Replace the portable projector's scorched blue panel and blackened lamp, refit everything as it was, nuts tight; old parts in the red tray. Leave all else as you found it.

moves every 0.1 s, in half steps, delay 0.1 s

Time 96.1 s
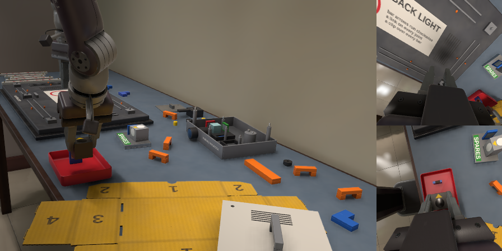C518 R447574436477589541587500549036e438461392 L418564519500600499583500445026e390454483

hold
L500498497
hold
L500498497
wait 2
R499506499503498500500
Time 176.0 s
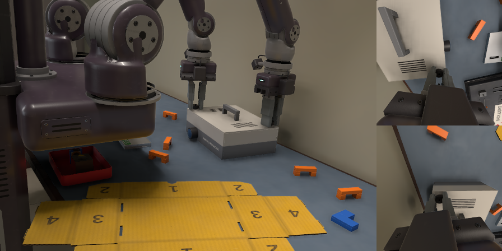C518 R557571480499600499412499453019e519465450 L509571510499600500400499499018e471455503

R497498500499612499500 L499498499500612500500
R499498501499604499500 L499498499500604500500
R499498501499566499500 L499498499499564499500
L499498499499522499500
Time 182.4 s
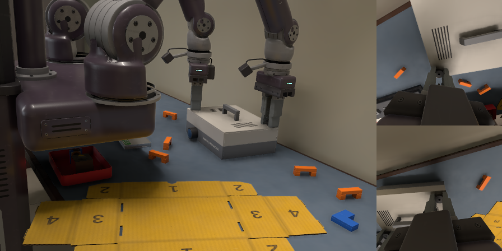C518 R557571481500600500540500408019e518465450 L509571510500600500492500400018e472455503

R499498499500612500500 L497498500500614500500
R499498499500612500500 L497498500500612500500
R499498499500614500500 L497498500500612500500
R499498499500614500500 L497498500500614500500
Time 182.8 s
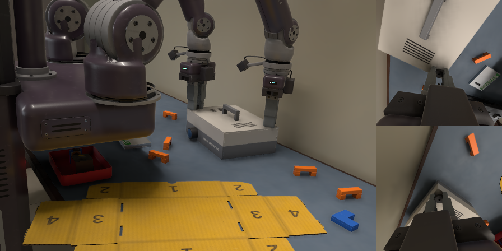C518 R557572481500600500458500409019e518465450 L509571510500600500421500439018e472455503

R499498499501610501500 L497498500500612500500
R499498499501612501500 L497498500500612500500
R499498499500612500500 L499498501500612500500
R499498499499612501500 L499498501500612500500
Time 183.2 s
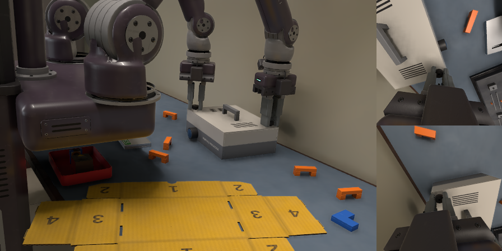C518 R557572481500600500404500472019e518465450 L509571510500600500402500520018e472455503

R499498499501604501500 L499498501500604500500
R499498499501564501500 L499498501500564500500
R497498500501522501500
hold
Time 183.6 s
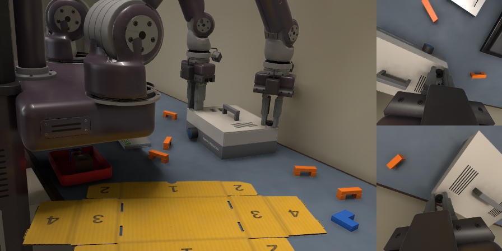C518 R557572481500600499408500540019e518465450 L509571510500600500438500579018e472455503

R497498500501500501500
hold
R499498499501500501513 L500498500500500500513
hold
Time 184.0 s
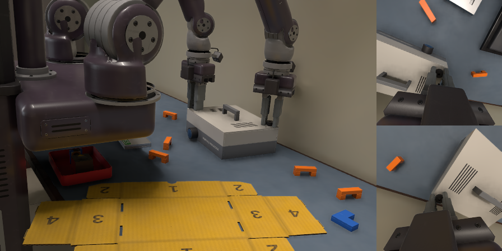C518 R557572481500600499409500542020e518465450 L509571510500600500439500579018e472455503

hold
hold
R497498500500492500500 L497500500500492500500
R497498500500452500500 L497500500500452500500
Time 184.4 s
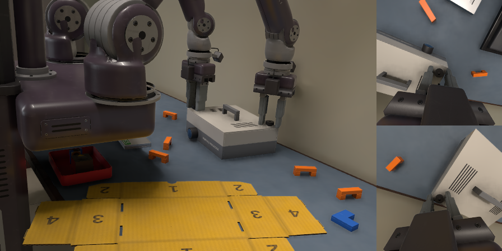C518 R557572481500600500409500541032e519465449 L509571510500600500439500579031e472455503

R499498499500410500500 L499498499500410500500
R499498499500392500500 L499498499500392500500
R499498499500388500500 L499498499500388500500
R500498500500390500500 L499498499500388500500
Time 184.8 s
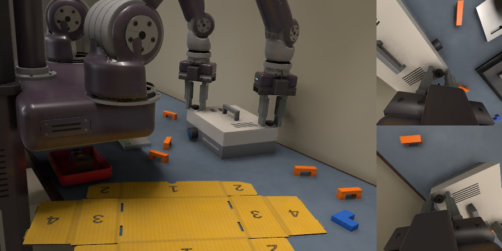C518 R557572481499600500403499476032e519465450 L509572510500600500403500525031e472455503

R500498500500390500500 L499498499500388500500
R497498500500388500500 L499498499500388500500
R497500500500386500500 L499498499500388500500
R499500499501388501500 L497498500500388500500
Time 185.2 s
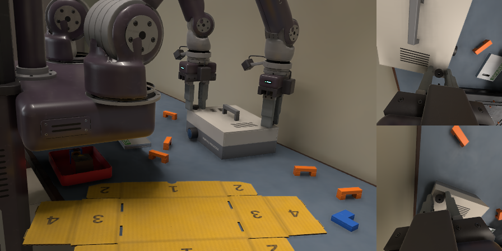C518 R557572481500600499453499412032e519465450 L509571510500600500417500444031e472455503

R499498499501390501500 L499500501500390500500
R499498499501388499500 L500500500500388500500
R499498499501388499500 L499498499500388500500
R499498499500388500500 L499498499500388500500
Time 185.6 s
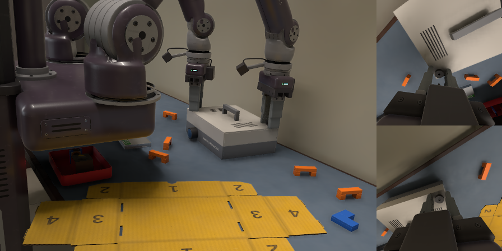C518 R557572481500600500535500406032e519465450 L509572510500600500487500401031e472455503

R500498500500388500500 L499498499500388500500
R500498500500388500500 L499498499499390499500
R499498499500388500500 L499498499499388499500
R497498500501388499500 L497498500500388500500
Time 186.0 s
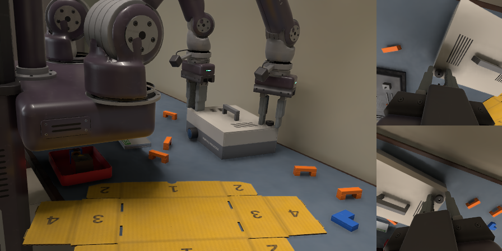C518 R557572481499600500594501465032e519465450 L509571510500600500566500425031e472455503

R497498500501390499500 L499498501500390500500
R499498499500388500500 L500500500500388500500
R499498499500388500500 L499500499500388500500
R499498499501388499500 L499498499500388500500
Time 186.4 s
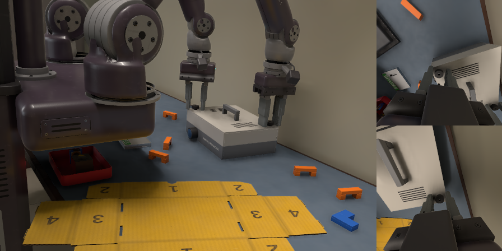C518 R557572481499600500588501548032e519465450 L509572511500600500600500501031e472455503

R499498499501390499500 L499498499501390499500
R500498500500386500500 L499498499501388499500
R500498500500386500500 L499498499499386499500
R497498500501388499500 L499498501499388499500
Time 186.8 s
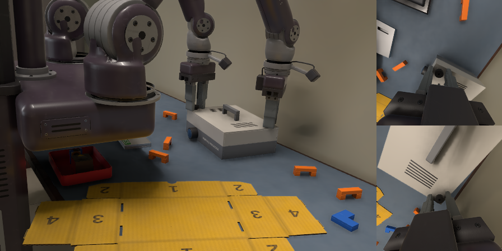C518 R557572481499600499523501597032e519465450 L509572510500600500566500575031e472455503

R497498500501396499500 L497498500500396500500
R499498499500434500500 L499498499500434500500
R499498499500478500500
hold
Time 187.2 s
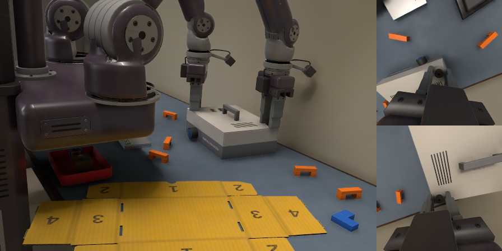C518 R557572481499600499463500593032e519465450 L509571510500600500512500599031e472455503

L499500499500500500500
hold
R500498500500500500469 L499498499500500500469
hold
hold
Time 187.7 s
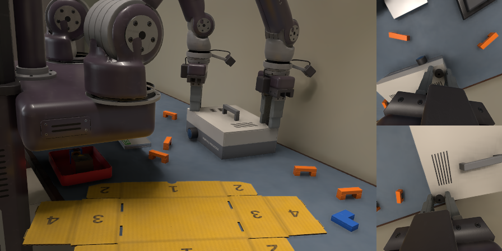C518 R557572481499600499463500593019e519465450 L509572510500600500511500599023e472455503

hold
R499498499500508500500 L497498500501508499500
R499498499500548500500 L497498500500548500500
R499498499500590500500 L497498500500590500500
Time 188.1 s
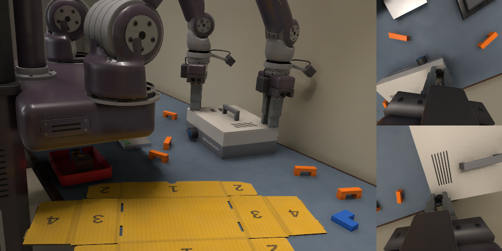C518 R557572481499600499465500594018e519465450 L509572510500600500514500599018e472455503

R499498499500606500500 L497498500500608500500
R499498499500610500500 L497498500500612500500
R499498499500612500500 L497498500500612500500
R499498499500614500500 L497498500501612501500
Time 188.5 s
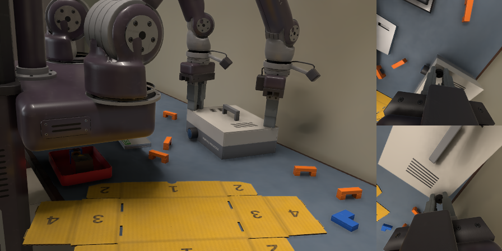C518 R557572481499600500538500593018e519465449 L509572510500600500577500564018e472455503

R499498499500614500500 L497498500501614501500
R499498499499612501500 L497498500501614499500
R499498499499610501500 L499498501501612499500
R499498499499610501500 L499498501501610499500
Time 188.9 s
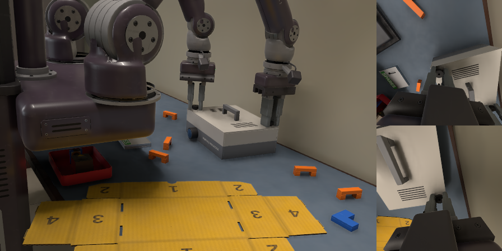C518 R557572481500600500595500532018e518465449 L509572510500600500599500483018e472455503

R499498499499614501500 L499498501501612499500
R499498499499612501500 L500498500501612499500
R499498499499612501500 L500498500501612499500
R497498500499612501500 L500498500501612499500
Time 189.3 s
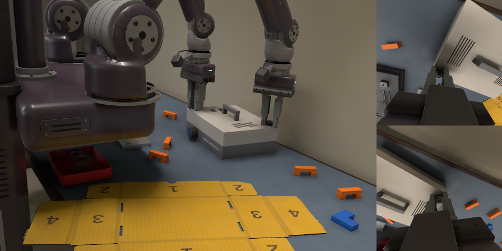C518 R557572481500600500587500451018e518465450 L509572510500600500554500416018e472455503

R497498500500610503500 L499498499500612500500
R497498500500612503500 L499498499500612500500
R497498500500612503500 L499498499500610500500
R497498500501612501500 L499498499500612500500
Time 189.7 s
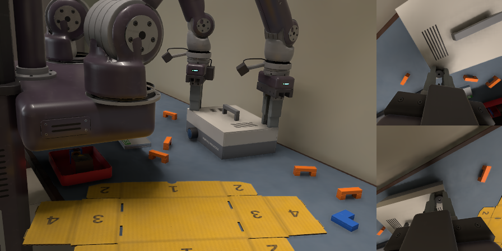C518 R557572481500600500520500402018e518465450 L509572510500600500471500404018e472455503

R497498500501612501500 L499498499500614500500
R497498500501614501500 L499498499500614500500
R497498500501616501500 L499498499500614500500
R497498500500616500500 L499498499500614500500
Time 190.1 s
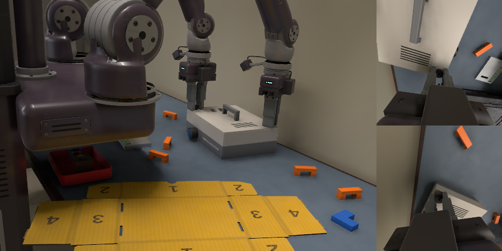C518 R557572481500600499441500419018e518465450 L509572510500600500410500457019e472455503

R497498500500616500500 L497498500500616500500
R497498500500618500500 L499498501500618500500
R499498499500620500500 L499498501500618500500
R499498499500610500500 L499498499501610499500
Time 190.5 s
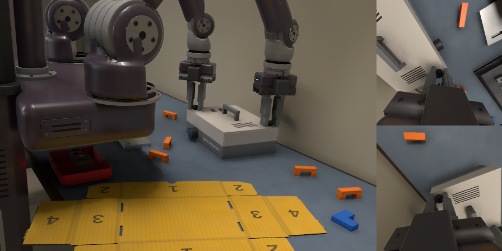C518 R557572481500600500401500490021e518465450 L509572510500600500407500538019e472455503

R499498499500572500500 L497498497501572499500
L496498499500528500500
R499498499500508500500
hold
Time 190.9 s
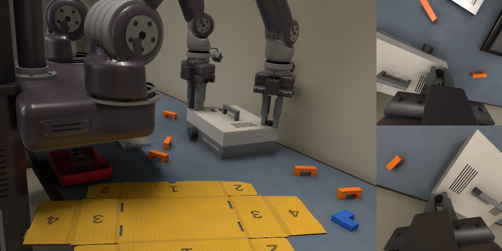C518 R557572481500600500408500540019e519465450 L509572510500600500438500578019e472455503

R499498499500504500513 L499498499500502500512
hold
hold
hold
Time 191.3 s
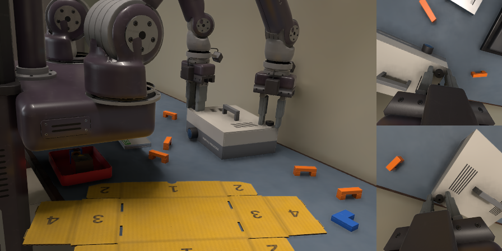C518 R557572481500600500409500541032e519465450 L509572510500600500439500579031e472455503

R497498500500494500500 L500498500500494500500
R497498500500456500500 L499498501500458500500
R499498499500418500500 L497500500500418500500
R499498499500400500500 L499500499500398500500
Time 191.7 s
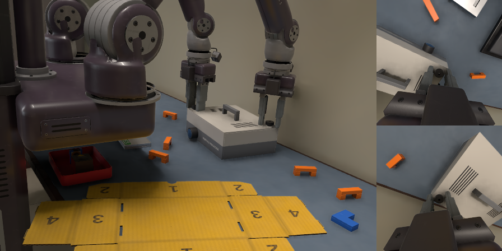C518 R557572481499600500404500529032e519465450 L509572511500600500429500571031e472455503

R499498499500398500500 L499498499500398500500
R500498500500396500500 L499498499500398500500
R500498500500396500500 L499498499500396500500
R497498500501396501500 L499500499500396500500
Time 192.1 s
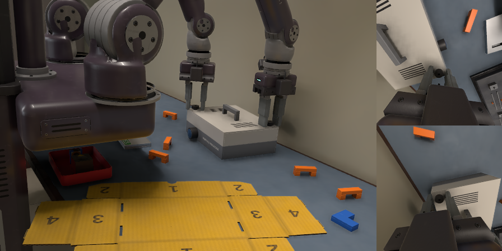C518 R557572481500600499411499454032e519465450 L509572510500600500400500501031e472455503

R497498500501404501500 L500500500500404500500
R499498499501442499500 L500498500500440500500
R499498499500480500500 L497498500
R499498499500496500500
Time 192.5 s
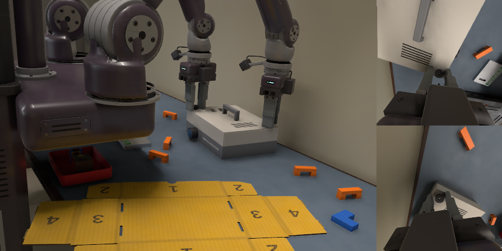C518 R557572481500600500457500410032e518465450 L509572510500600500420500440031e472455503

hold
hold
R499498499500502500469 L499498499500500500469
hold
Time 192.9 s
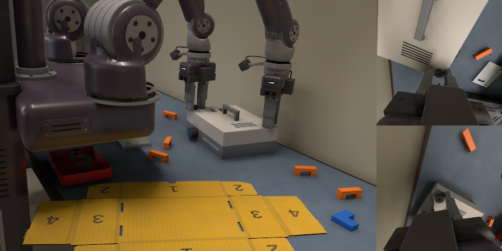C518 R557572481499600500459499409032e519465450 L509572511500600500420500439031e472455503

R499498499500500500500
hold
R499498499500508500500 L499498499501506499500
R499498499500544500500 L499498499501544499500
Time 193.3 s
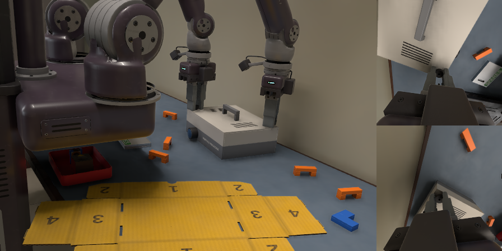C518 R557572481499600500458499409019e519465449 L509572511500600500420500439019e472455503

R499498499500584500500 L499498499500584500500
R499498499500606500500 L499498499500602500500
R499500499500610500500 L499498499500610500500
R499500499500608500500 L499498499500610500500
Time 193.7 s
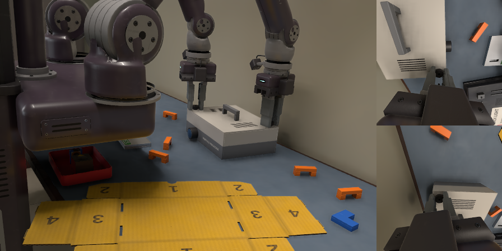C518 R557572481499600500415499448020e519465449 L509572511500600500400500493021e472455503

R499500499500600500500 L499498499500602500500
R499500499500566500500 L499498499500564500500
R499500499500528500500 L499498499501526499500
hold
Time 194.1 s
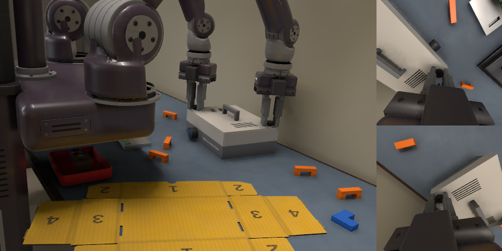C518 R557572481499600500400499501020e519465449 L509572510500600500412500547019e472455503

L499498499500506500500
hold
R499500499500502500540 L499498499500506500540
L499498499500504500540
L499498499500504500535
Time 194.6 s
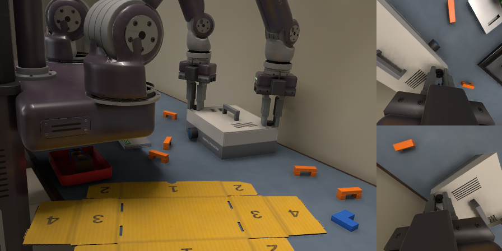C518 R557572481499600500400499503029e519465449 L509572510500600500413500549025e472455503

R500498500
R500494500 L499494501
R499480499 L496476501500498500500
R500460494500496500500 L494458503500492500500
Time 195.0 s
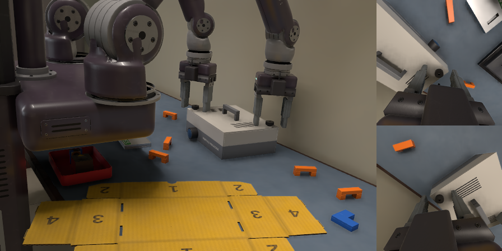C518 R557572481499600500400499503060e519465449 L509571511500600500414500550060e472455503

R507444481500490500500 L492444511500482500500
R514436471500484500500 L486442520500474500500
R519438466499478499500 L483448523500470500500
R519446463499476499500 L485458524500468500500
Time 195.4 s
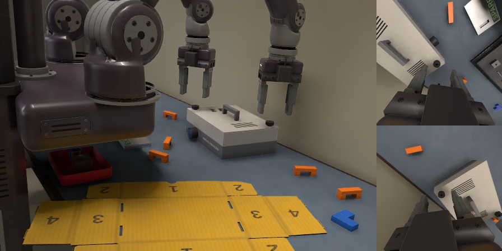C518 R559561477499600500400500496060e516459445 L507561513500600500408500539060e464449503

R518466467500480500500 L485468524500466500500
R514484474500486500500 L485474524500466500500
R507494484499492499500 L486486523501470501500
L488496519501474501500
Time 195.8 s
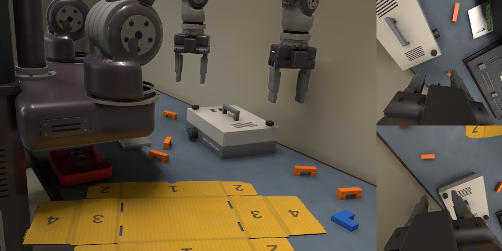C518 R563553470500600500402500482060e515455440 L504553519501600500401501515060e458445504

L492500511500484500500
hold
hold
hold
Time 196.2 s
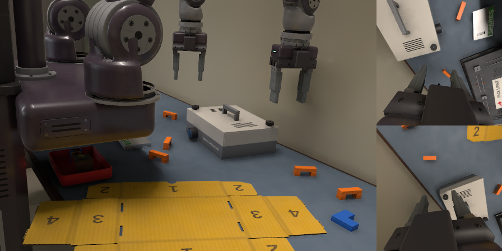C518 R563553470500600500402500480060e515454439 L503553521500600500400500502060e457445505

hold
hold
hold
hold
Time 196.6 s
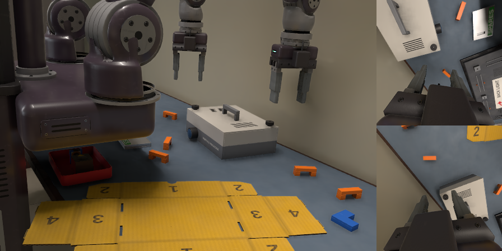C518 R563553470500600500402500480060e515454439 L503553521500600500400500503060e457445505

hold
hold
hold
hold
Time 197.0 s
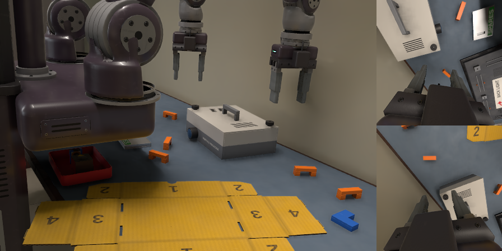C518 R563553470500600500402500480060e515455439 L503553521500600500400500503060e457445505

done
